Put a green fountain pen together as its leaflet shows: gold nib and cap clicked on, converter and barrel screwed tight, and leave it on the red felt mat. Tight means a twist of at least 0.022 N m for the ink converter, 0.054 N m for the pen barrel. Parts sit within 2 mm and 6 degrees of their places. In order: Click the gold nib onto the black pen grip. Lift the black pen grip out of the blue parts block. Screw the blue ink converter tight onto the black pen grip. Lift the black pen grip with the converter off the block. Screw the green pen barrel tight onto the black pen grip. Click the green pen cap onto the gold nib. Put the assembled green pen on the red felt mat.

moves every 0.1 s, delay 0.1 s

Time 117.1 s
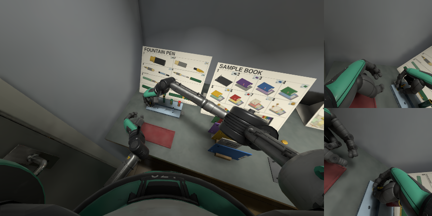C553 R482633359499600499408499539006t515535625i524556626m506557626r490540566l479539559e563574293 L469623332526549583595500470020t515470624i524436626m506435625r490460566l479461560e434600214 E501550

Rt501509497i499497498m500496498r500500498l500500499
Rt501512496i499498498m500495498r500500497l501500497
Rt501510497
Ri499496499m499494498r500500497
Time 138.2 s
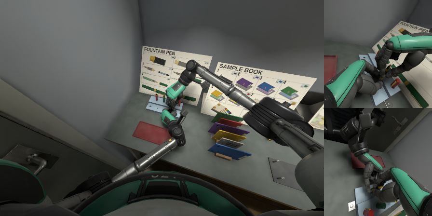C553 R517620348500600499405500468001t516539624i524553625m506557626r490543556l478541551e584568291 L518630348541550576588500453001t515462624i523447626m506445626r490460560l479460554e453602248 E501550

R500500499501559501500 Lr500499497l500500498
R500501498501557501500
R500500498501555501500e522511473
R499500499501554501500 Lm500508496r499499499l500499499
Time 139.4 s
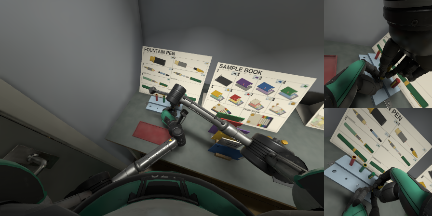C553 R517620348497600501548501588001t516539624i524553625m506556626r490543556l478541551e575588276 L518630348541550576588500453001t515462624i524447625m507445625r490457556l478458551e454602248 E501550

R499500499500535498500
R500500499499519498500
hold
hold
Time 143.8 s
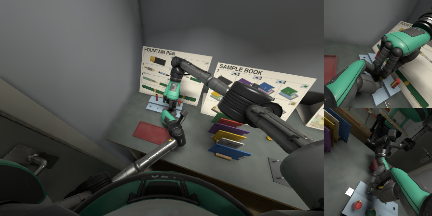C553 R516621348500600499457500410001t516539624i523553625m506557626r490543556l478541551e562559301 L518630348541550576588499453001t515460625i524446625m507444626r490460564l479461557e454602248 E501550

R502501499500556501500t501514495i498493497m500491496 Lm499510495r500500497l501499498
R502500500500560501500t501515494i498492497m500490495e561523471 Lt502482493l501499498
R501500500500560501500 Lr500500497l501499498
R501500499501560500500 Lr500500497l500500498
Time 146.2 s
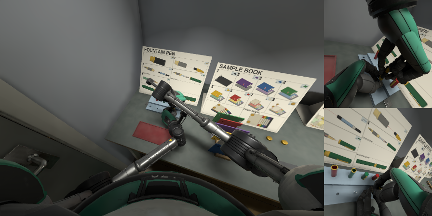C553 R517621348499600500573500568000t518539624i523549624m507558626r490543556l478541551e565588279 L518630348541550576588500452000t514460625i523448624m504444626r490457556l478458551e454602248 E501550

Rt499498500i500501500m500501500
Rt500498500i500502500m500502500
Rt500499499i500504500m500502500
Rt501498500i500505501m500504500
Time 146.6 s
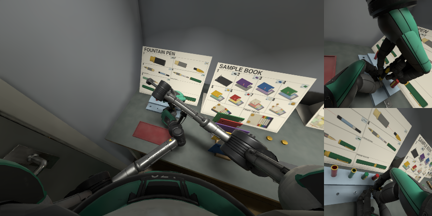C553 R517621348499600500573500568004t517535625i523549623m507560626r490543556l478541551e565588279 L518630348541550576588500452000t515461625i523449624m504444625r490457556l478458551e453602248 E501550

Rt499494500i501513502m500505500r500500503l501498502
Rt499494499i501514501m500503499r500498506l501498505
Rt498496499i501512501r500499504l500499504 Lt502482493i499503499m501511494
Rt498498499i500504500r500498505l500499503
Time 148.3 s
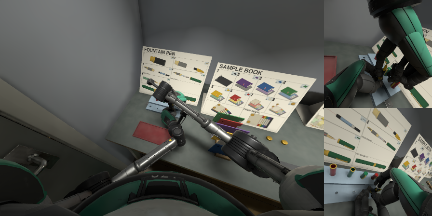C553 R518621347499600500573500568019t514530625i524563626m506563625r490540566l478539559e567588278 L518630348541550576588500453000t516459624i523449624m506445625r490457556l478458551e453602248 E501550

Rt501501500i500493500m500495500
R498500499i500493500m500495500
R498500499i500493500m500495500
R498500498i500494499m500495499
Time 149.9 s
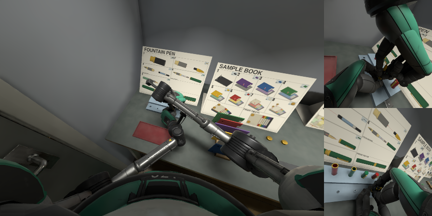C553 R517621347499600500573500568000t513535624i526552626m506547622r490540559l479539553e566588278 L518630348541551576588500453000t515460625i523448624m506445625r490457556l478458551e453602248 E501550

Rt506516495r500501498 Lt500501500i499499500m499499500
Lt500501500i500498500m500498500
Ri494487495r500501499l500501499 Lt499502500i500498500m500498500
Lt499503500i500497500m500497500
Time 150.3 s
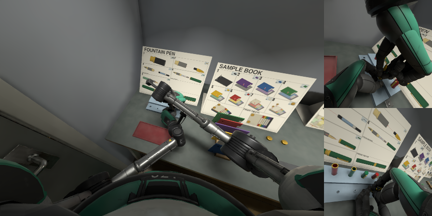C553 R517621347499600500573500568000t513535624i526551626m506546622r490541557l478540552e566588278 L518630348541550576588500452002t516461625i523446624m505442625r490457556l478458551e453603248 E501550

Lt499510499i500490500m500490500r500500503l500500502
Rt508516494i497487495r499501499 Lt500511499i501489500m501490500r500501504l501502505
Lt500508499i501491501m501494500r500504505l501503506
Lt500504500m501499500r500502505l500502503
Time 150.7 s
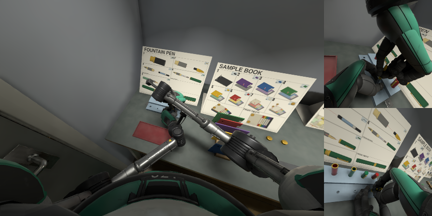C553 R517621347499600501573500568000t513535624i523553626m506546621r490542556l478541551e566588278 L518630348541550576588500452021t515471624i523436624m506433625r490458559l478459554e453603248 E501550

Lr500500504l500500502
Lr500499503l500500502
R500499500 Lr500500502
R501499501 L499499498r500500502
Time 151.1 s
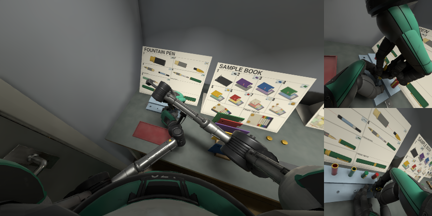C553 R517621347499600500573500568000t513534624i524552626m506546621r489542556l478541551e566588278 L518630348541550576588500452024t515473624i524434625m506433625r490459564l478460557e453603248 E501550

R501498502 L498497494r500500502l500500501
R502497503t509517495r500501500 L495493490r500500501
R502492502 L492489490501500500500
R502486502 L487487492
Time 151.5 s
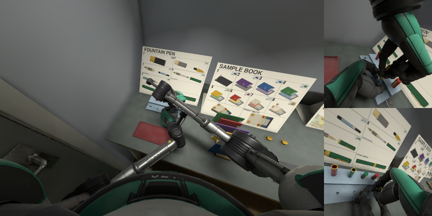C553 R517620348499600500573500568000t513534624i524552626m506546621r490542556l478541551e566588279 L516628345541550576588500452024t515473624i524434625m506433625r490459566l478460559e451603245 E501550

R500477503500498500500 L481488501l501501501
R498469505500494500500 L474491514
R494462508500489499500 L470495523
R492458512500484499500 L469496526e481498511
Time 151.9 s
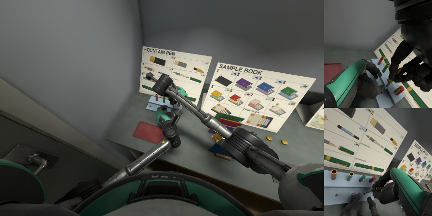C553 R517610349499600500569500572000t514534624i524552626m506546621r490543556l478541551e566585283 L508624347541550576588501453024t515473624i524434625m506433625r490459566l479461560e444603245 E501550

R485465521501480500500 L477499528e489497515
R478480531501478500500 L491503532e502496521
R474494536501478499500 L503507531e512495522
R476501535501480499500 L508508526
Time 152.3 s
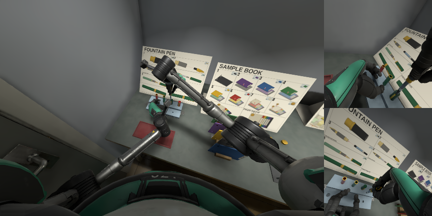C553 R510598359500600501547499588000t514534624i524552626m506546621r490543556l478541551e564578290 L501625359541550576588501452024t515473624i524434625m506433625r490459566l479461560e443602253 E501550

R483505525501485500500 L508506517
R492507511 L506503510
R498506502 L504500504
R500504499501499501500 L502500502
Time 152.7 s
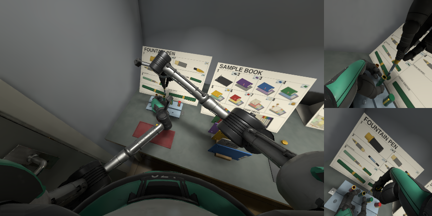C553 R504600367500600502531498595000t514534624i524552626m506546621r490543556l478541551e562576291 L504627366541550577588501453024t515473624i524434625m506433625r490459566l479461560e447600256 E501550

hold
hold
hold
hold
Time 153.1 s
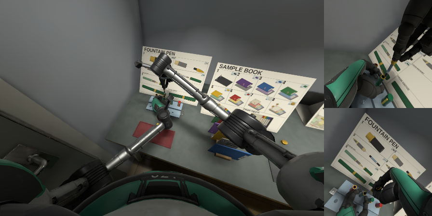C553 R504601367500600503530498595000t514534624i524552626m506546621r490543556l478541551e562576291 L504627366541550576588501453024t515473624i524434625m506433625r490459566l479461560e447600257 E501550

hold
L500499500t500496500i500503500m500503500
L500499500500499500500t500495500i500505500m500504500
Lt500495500i500505500m500504500
Lt500496500i500505500m500504500
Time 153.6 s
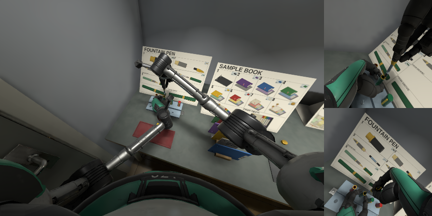C553 R504601367500600503530498595000t514534624i524552626m506546621r490543556l478541551e562576291 L504627366540550577588501453016t515469624i524438626m506437625r490459566l479461560e448600257 E501550

Lt500496500i500505500m500504500
Lt500496500i500505500m500505500
Rt508517494i496486494 Lt500501500i500501500m500505500
Lm500505500
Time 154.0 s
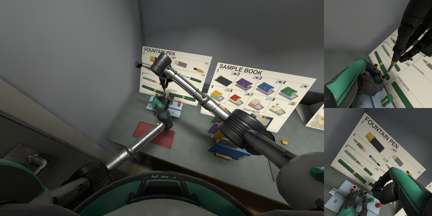C553 R504601367500600503530498595000t514534624i524552626m506546621r490543556l478541551e562576291 L504627366540550577588501453011t515467625i524441626m506441625r490459566l479461560e448600257 E501550

Lt500493498i499504499m500501499l500500499
Lt501485496i499507498m500502498r500500497l500500498
Rt507516495i496484493 Ll501500497
Lt501488497m499504498r500500497
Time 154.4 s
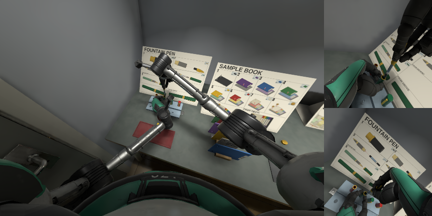C553 R504601367500600503530498595000t516535624i525554627m506546621r490543556l478541551e562576291 L504627366540550577588501453010t515466624i524442626m507441625r490459564l479461558e448600257 E501550

Lr500500497l501499497
Rt506514495i493483492 Li498507498r500500497
Ll500500498
Li499508497r500500497l500500498
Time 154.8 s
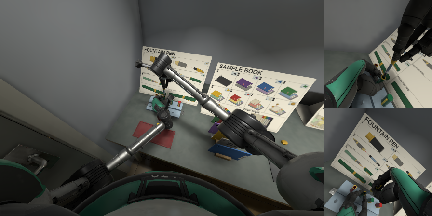C553 R504601367500600503530498595000t515535624i526553626m506546621r490543556l478541551e562576291 L504627366540550577588500453010t515466625i524441626m506441625r490459561l479460555e448600257 E501550

Rt507515495i495484494 Lt502488496i499508497l500500498
R501500501499500501500 Lm500505498r500499497l500499498
R504500502498500504500 Lt502487496l500499498
R506501503498500505500 Li498508497
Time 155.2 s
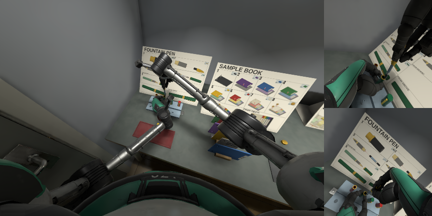C553 R505601367498600501530499595001t517534624i523554627m506546621r490543556l478541551e563576291 L504627366540550577588500453009t515466624i524442626m506442625r490459558l479460552e448600257 E501550

R504504501t505515495i498485494 Lr499499498l500499499
R501506500499500501500 Li498509497l500499499
R499506500e502499501 Lt502486496
R499506500t504515495i495483493 Lr500499499
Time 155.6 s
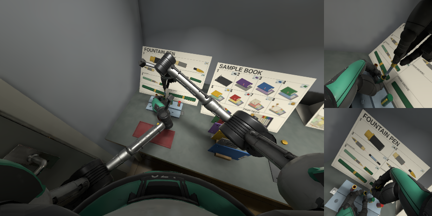C553 R505603368495600500530502595000t517535624i526553627m506546621r490543556l478541551e564577290 L504627366540550577588501453009t515466624i524442626m506442625r490458556l478459551e448600257 E501550

R500508500
R501511499500496500500 Lt502485495m500505498
R501515500500487500500i491483493 Lr500499500
R500518501500473500500
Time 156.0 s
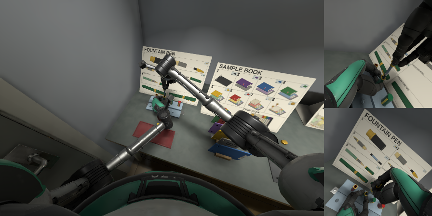C553 R505605368494600501523501597000t514536624i528552626m506546621r490543556l478541551e566577290 L504627366540550577588501453009t514466625i524442626m506442625r490457556l478459551e448600257 E501550

R500521502499456499500t508513496i492485493
R500525501499446499500t503516495i497487495
R499521503500444501500
R499510502501454502500t500514495i500495497l500501500
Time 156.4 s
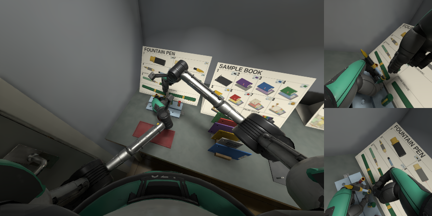C553 R504612368496600496458502591000t516540623i523548625m506546622r490543556l478541551e576576288 L504627366540550577588501453009t515466624i524442626m506442625r490457556l478459551e448600257 E501550

R499504501502469502500i499494497m500499500
R499501500501483501500
hold
R500500500500498501500
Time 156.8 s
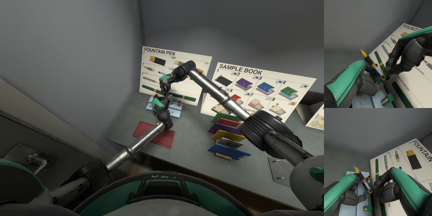C553 R504614369496600497433500574000t516541623i524549625m506547622r490543556l478542551e577575289 L504627366540550577588500453009t515466624i524442626m506442625r490457556l478459551e448600257 E501550

hold
Rt499504499i499497499m500501501r500501498l500501498
R500500500t499499501i499499500m500504502r500501499l501500499
Rt499498500i500499500r500499501l501499501
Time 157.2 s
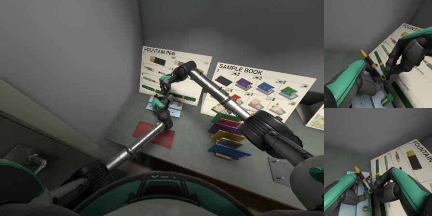C553 R504614369495600497433499574000t516540623i524550625m506548623r490544555l478543550e577575289 L504627366540550577588500453009t515466624i524442626m506442625r490457556l478459551e448600257 E501550

Rt499500500i499498499m500502501r500498503l501498503
Rm500500501r500498504l501498504
R499499500t500504499i499498499m500499500r500500502l500500501
R498493499t500501499i500502500m500503500r500500503l500500502
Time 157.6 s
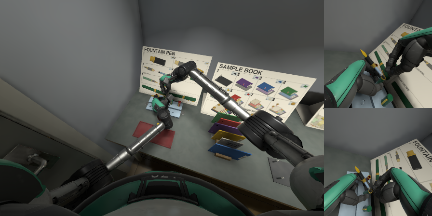C553 R504614369495600497433499574000t515539623i523549625m506550624r490542559l478541553e577575289 L504627366540550577588500453009t515466624i524442626m506442625r490457556l478459551e448600257 E501550

R496487497t500495501i501509501m500510501r500500503l500500503
R490483492500503500500t500490501i502514501m500514501r500500504
R484484487500507499500i500513500m500512501r500500503l500500503e499498502
R478489483500510500500
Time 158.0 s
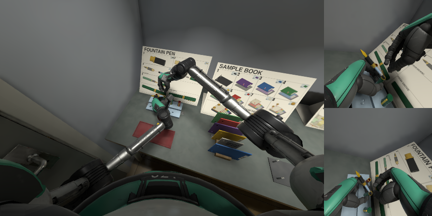C553 R501608366495600497436499577015t515532624i525561626m506562625r490542563l478541556e577574289 L504627366540550577588501453009t515466624i524442626m506442625r490457556l478459551e448600257 E501550

R477495482500511500500r500500502l500500502
R481502486499508500500t500499500
R489504492 Lt503485495i498509496
R496505497r500499501l501499501
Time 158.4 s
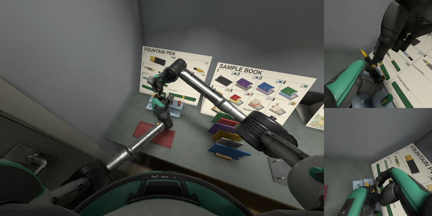C553 R493608360495600497445500584020t515529624i523564625m506565625r490542564l478541558e574576289 L504627366540550577588500453009t515466624i523442626m506442625r490457556l478459551e448600257 E501550

R499503499
Rr500499501
Rr500499501l500499501
hold
hold
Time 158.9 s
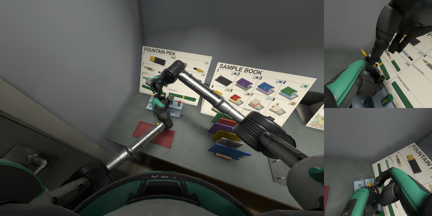C553 R493608360495600497445500583020t515529624i523564625m506565625r490540566l478539560e574576289 L504627366540550577588501453009t515466624i523442625m506442625r490457556l478459551e448600257 E501550

hold
R499501500500499500500i500501500
R498503499500498500500t500505499i500499500m500497499r500500499l501500499
R498505499t500502500m500498500r500501500l501500500
R499506500t500503500i500499500r500501500
R500506500t500508498i500496499m500496499r500500498l500501498
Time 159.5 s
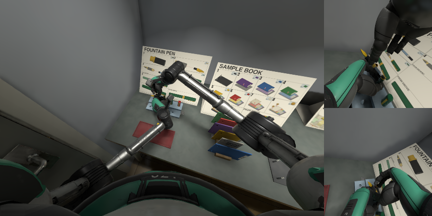C553 R493610360495600497443500582016t515532624i523564625m506563625r490540566l479539559e574576289 L504627366540550577588501453009t515466624i523442625m506442625r490457556l478459551e448600257 E501550

R500506500t500499500i500501500m500499500r500499500l500501500
R500506499t500505499i500498500m500497499r500500499l500500499
R500505499t500496502i500500501m500501501r500500501l500500501
R500503500t500501500i500499500m500499500
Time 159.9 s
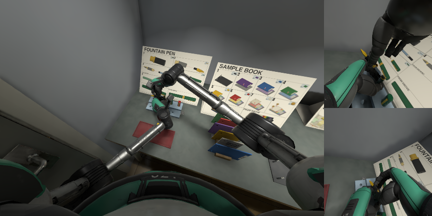C553 R492612360495600497443500582011t515535623i523563625m506561625r490540565l479539559e574577288 L504627366540550577588501453009t515466624i523442625m506442625r490457556l478459551e448600257 E501550

Rt500496501m500501501r500500501l500500501
hold
hold
Rt500502500i500499501m500497500
Rt500505500i500497501m500495500
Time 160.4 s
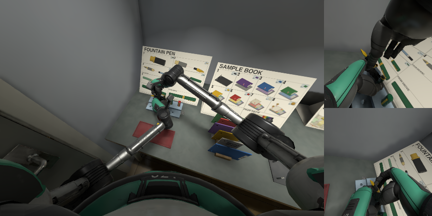C553 R492613360495600497443500582015t515532624i523562625m506561625r490540566l478539560e574577288 L504627366540550577588501453009t515466624i523442625m506442625r490457556l478459551e448600257 E501550

Ri500496500m500495500
Rt500505500i500494500
Rt500499500i500494500m500500499
Rt500503499i500499500m500497499
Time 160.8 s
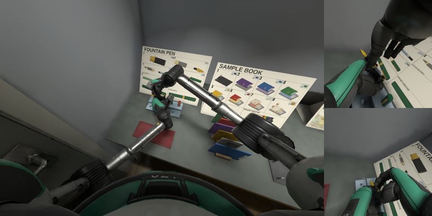C553 R492613360495600497443500582009t515535625i524559626m506558626r490540566l478539560e574577288 L504627366540550577588501453009t515466624i523442625m506442625r490457556l478459551e448600257 E501550

Rt500508497i499498498m500495498r500500499l501500499
Rt501514496i499497498m500493498r500500497l501500497
Rt501515495i499495498m499493497
Rr500500497
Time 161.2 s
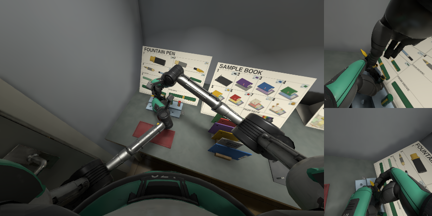C553 R492613360495600497443500583007t516536624i523557625m507558626r490540564l479539558e574577288 L504627366540550577588501453009t515466624i523442625m506442625r490457556l478459551e448600257 E501550

Ri499494498m499492496r500500497l500500498
Rt500512496l501500498
Rr500500497l501501498
Rr500500497l500501498
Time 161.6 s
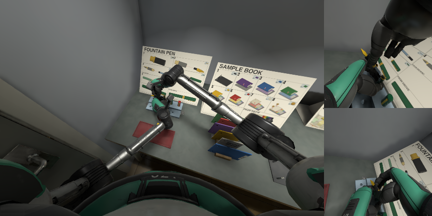C553 R493613360495600497443500583006t516536624i524557625m506557626r490540561l479539555e574577288 L504627366540550577588501453009t515466624i523442625m506442625r490457556l478459551e448600257 E501550

R500499500500501502500
R502498500500502506500m500493497r500501497l500500498
R504497501500504510500
R506495501500505514500l500501498
